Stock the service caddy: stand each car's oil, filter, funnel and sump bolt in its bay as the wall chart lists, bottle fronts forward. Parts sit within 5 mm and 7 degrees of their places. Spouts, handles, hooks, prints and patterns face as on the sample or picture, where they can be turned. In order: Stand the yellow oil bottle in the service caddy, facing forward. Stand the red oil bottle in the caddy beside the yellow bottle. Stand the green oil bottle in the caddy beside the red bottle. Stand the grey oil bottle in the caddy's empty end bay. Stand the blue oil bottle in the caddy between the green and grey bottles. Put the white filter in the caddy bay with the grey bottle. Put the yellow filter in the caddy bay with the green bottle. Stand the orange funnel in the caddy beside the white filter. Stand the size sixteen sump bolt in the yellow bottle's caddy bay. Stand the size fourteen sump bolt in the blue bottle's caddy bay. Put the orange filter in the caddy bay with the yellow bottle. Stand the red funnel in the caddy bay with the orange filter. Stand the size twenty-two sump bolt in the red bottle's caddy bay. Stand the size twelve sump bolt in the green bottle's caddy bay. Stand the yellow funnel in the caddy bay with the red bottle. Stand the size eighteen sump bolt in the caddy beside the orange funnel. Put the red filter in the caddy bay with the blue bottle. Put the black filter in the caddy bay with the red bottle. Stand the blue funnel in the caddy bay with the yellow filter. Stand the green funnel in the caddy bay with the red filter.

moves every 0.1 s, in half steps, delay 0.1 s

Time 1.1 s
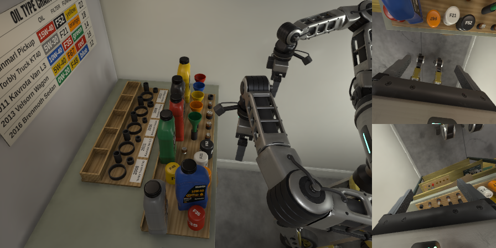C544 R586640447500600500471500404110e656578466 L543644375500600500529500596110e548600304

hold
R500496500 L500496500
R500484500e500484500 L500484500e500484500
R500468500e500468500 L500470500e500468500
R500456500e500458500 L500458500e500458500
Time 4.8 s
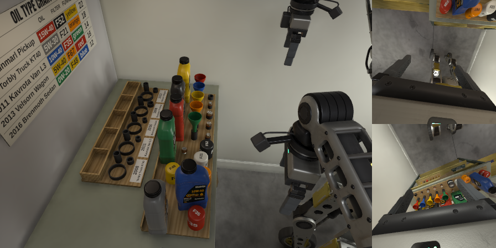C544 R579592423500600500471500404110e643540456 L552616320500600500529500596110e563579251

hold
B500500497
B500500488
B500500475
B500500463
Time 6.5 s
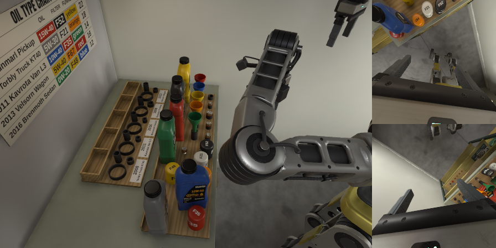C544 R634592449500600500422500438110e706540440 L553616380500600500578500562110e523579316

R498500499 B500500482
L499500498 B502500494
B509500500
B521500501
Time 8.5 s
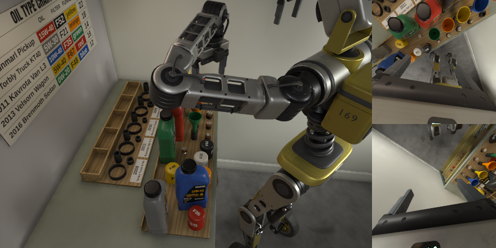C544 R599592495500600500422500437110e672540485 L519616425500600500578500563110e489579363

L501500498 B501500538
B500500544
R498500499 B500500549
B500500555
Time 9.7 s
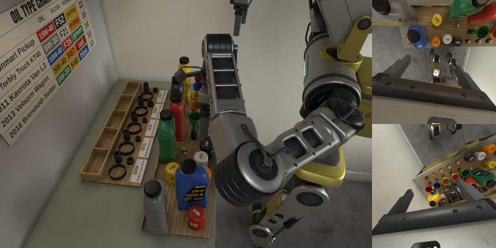C544 R548592472500600500467500406110e617540502 L517616370500600500533500594110e522579304

B500500581
B500500581
B500500581
B500500580
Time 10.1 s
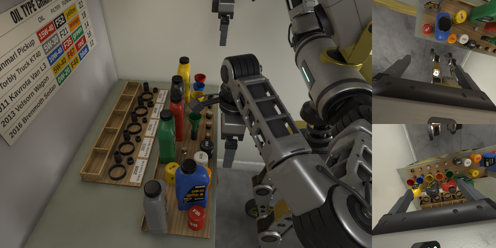C544 R530592453500600500492500400110e589540499 L526616347500600500508500600110e548579284

B500500578
B500500575
R500500500 B500500572
B500500568
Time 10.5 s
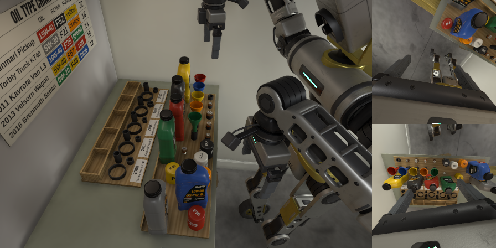C544 R519592431500600500516500401110e564540491 L539616327500600500484500599110e576579271

B500500563
B500500558
B500500554
B500500548
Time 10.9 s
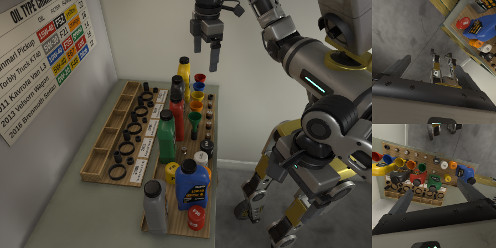C544 R513592413500600500534500406110e546540479 L554616315500600500466500594110e601579266

B500500542
B500500536
R499500502 L498500499 B500500529
B500500522
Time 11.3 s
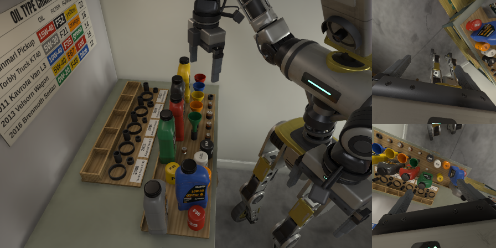C544 R512592400500600500546500411110e535540469 L564616308500600500454500589110e619579266

B500500515
R501500502 L499500502 B500500507
hold
hold
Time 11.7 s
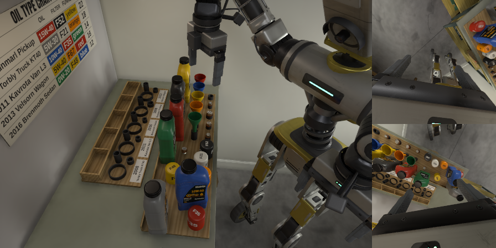C544 R512592396500600500549500413110e532540466 L567616306500600500451500587110e625579266

hold
hold
R499496504500510500500
R497492512499522502500
R494488521499540504500
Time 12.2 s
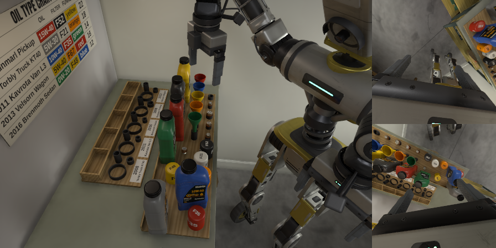C544 R511591397500600500544500410110e533539467 L567616306500600500451500587110e624579266

R489488530500554506500
R487492538500562506500
R485498544498566506500
R485504546496568505500
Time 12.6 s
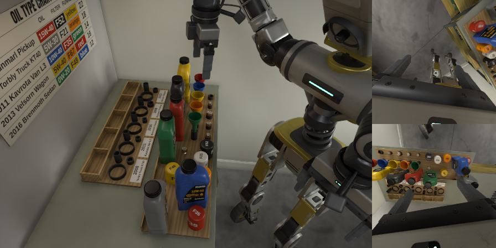C544 R509589403496600501510501401110e537539470 L567616306500600500451500587110e624579266

R487506544496568505500
R488506542496566505500
R486508542496566507500
R485508544496568507500
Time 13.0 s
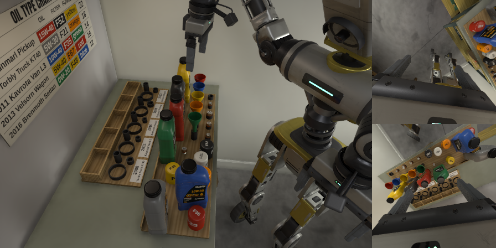C544 R506590413492600501459497409110e543540477 L567616306500600500451500587110e624579266

R485510544496568507500
R486510542494566507500
R486510542491566508500
R488512542491566508500
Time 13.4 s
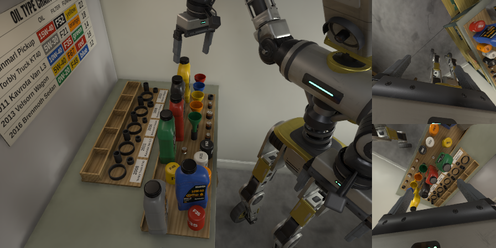C544 R503592423487599502420491441110e549541483 L567616306500600500451500587110e624579266

R488512542491566508500
R486512542490566507500e524510519
R486512542490566507500e516518523
R486514542490566507500
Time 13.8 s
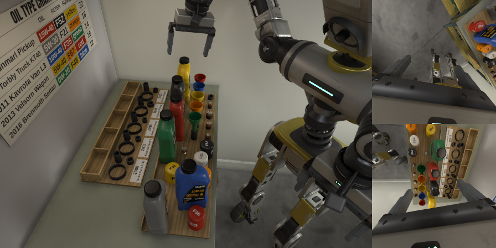C544 R500595433482598502402482496110e555544489 L567616306500600500451500587110e624579266

R486516542488566507500
R486514542488566507500
R488514540487566509500e523512515
R488516540485566508500e517520521
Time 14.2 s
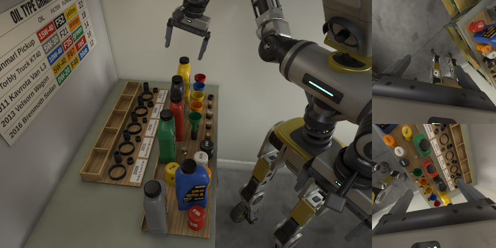C544 R497598442478598503411479540110e560545491 L567616306500600500451500587110e624579266

R487518540485564508500e521512514
R487518540485564508500e526500505
R487518540483564508500e522508510
R487520538483564510500e516518517
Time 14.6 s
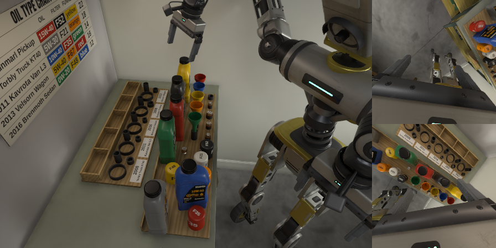C544 R494602451473596504443481580110e564548495 L567616306500600500451500587110e624579266

R487524538483564510500
R488526534481564509500
R492526529481560507500e511516512
R495522519486546506500e504520516
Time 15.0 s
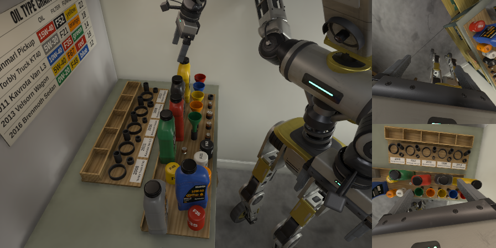C544 R491608459469595504490492599110e568550497 L567616306500600500451500587110e624579266

R496518513490530505500e503508505
R498510506495516503500
hold
hold
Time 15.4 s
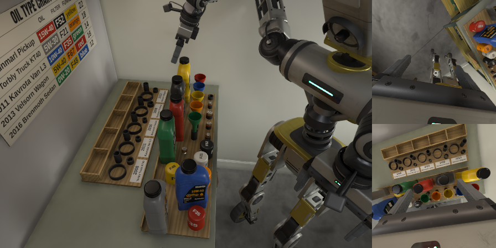C544 R490611462466594505516501599110e569552499 L567616306500600500451500587110e624579266

hold
R500494506503490497463
R502490513504478493500
R505492524503462488500
